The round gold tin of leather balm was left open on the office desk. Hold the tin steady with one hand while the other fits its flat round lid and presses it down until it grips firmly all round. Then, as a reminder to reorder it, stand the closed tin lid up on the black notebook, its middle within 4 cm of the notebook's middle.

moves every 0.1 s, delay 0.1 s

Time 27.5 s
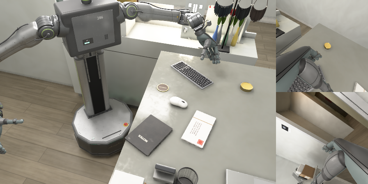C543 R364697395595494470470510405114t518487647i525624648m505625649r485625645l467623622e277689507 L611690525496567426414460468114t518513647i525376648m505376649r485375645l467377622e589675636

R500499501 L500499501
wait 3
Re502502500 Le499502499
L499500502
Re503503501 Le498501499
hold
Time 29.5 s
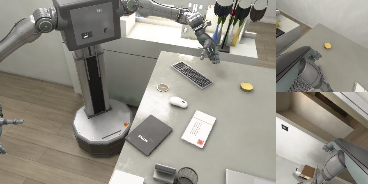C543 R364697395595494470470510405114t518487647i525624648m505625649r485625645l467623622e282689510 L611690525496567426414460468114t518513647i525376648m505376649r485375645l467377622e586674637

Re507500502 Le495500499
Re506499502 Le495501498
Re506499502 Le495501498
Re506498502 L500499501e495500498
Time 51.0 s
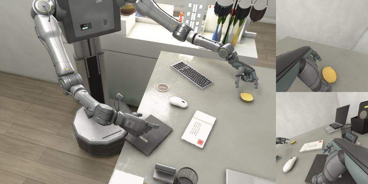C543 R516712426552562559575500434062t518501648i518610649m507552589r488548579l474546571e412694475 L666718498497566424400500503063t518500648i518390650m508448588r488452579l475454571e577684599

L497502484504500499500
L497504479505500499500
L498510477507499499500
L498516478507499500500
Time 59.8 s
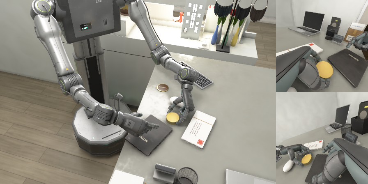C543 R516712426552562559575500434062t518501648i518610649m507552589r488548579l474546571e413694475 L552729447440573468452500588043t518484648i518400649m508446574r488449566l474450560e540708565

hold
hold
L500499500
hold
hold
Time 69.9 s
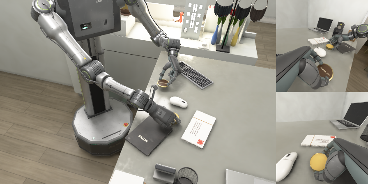C543 R548729444537583542575500433043t518515648i518598649m507554575r488551566l474550561e440686490 L545720511446573458438500578033t518479648i518410649m508446576r488449567l474451561e543715633

L516478485
L522472480
L527465474
L530461469
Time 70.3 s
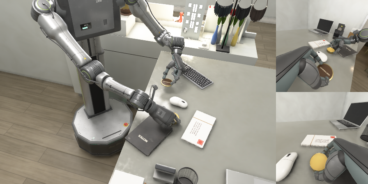C543 R548729444537583542575500433043t518515648i518598649m507554575r488551566l474550561e440686490 L550713506446573458438500579033t518479648i518410649m508446576r488449567l474451561e550712628

L531462463
L530466457
L526477450
L520489445
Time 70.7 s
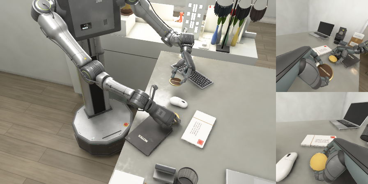C543 R548729444537583542575500433043t518515648i518598649m507554575r488551566l474550561e440686490 L561702493446573458438500579033t518479648i518410649m508446576r488449567l474451561e561704615

L511504442
L503517443
L496528445
L491535449
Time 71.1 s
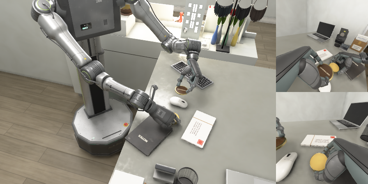C543 R548729444537583542575500433043t518515648i518598649m507554575r488551566l474550561e440686490 L566703474446573458439500579033t518479648i518410649m508446576r488449567l474451561e559704594

L489534457
L489531466
L491523474
L492518482
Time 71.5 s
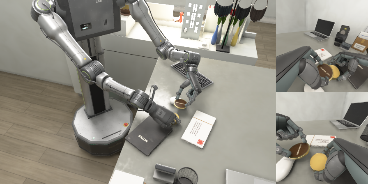C543 R548729444537583542575500433043t518515648i518598649m507554575r488551566l474550561e440686490 L563714460446573458439500579033t518479648i518410649m508446576r488449567l474451561e550708580

L494512487
L496507492
L497503496
hold
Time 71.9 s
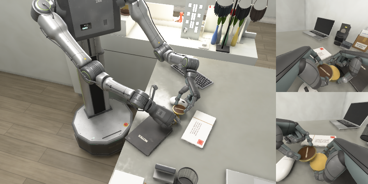C543 R548729444537583542575500433043t518515648i518598649m507554575r488551566l474550561e440686490 L562718456446573458438500579033t518479648i518410649m508446576r488449567l474451561e546709575

L498500500
hold
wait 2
L495499498
L492499494
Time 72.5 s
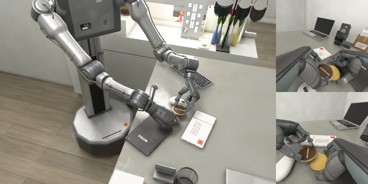C543 R548729444537583542575500433043t518515648i518598649m507554575r488551566l474550561e440686490 L562719455446573458438500579033t518479648i518410649m508446576r488449567l474451561e545709575

L486500490
L482501486
L479502484
L480503484
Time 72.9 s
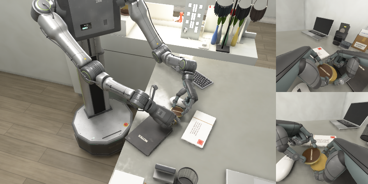C543 R548729444537583542575500433043t518515648i518598649m507554575r488551566l474550561e440686490 L557719452446573458438500579033t518479648i518410649m508446576r488449567l474451561e542710572

L484505488
L489507492
L493507497
L496507499
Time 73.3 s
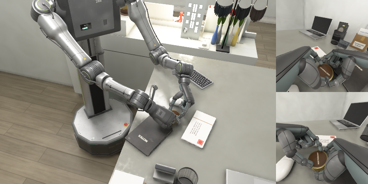C543 R548729444537583542575500433043t518515648i518598649m507554575r488551566l474550561e440686490 L553722448446573458438500579033t518479648i518410649m508446576r488449567l474451561e537711568

L498506500
L499506500
L499506501
L499507501
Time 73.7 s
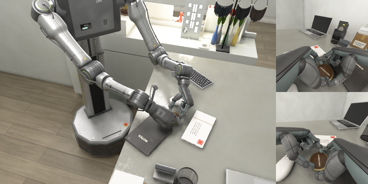C543 R548729444537583542575500433043t518515648i518598649m507554575r488551566l474550561e440686490 L553724447446573458438500579033t518479648i518410649m508446576r488449567l474451561e536712568

L499509501
L498512501
L498514501
L498516501
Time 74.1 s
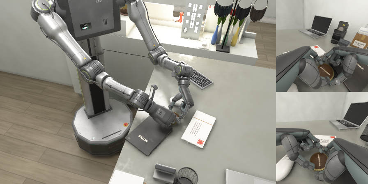C543 R548729444537583542575500433043t517515648i518598649m507554575r488551566l474550561e440686490 L553725447447573457438501579033t521479648i519411649m508446576r488449567l474451561e536712568

hold
Rt503514499
R500499501
hold
hold
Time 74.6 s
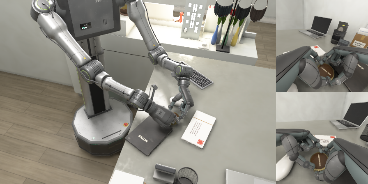C543 R548729444537583542575500433043t516515648i518598649m507554575r488551566l474550561e440685490 L553725447447572456438502579033t523480648i520411649m508446576r488449567l474451561e536712568

L498511501
L498506501
L498502501
L498499501
L498497501
L498497501
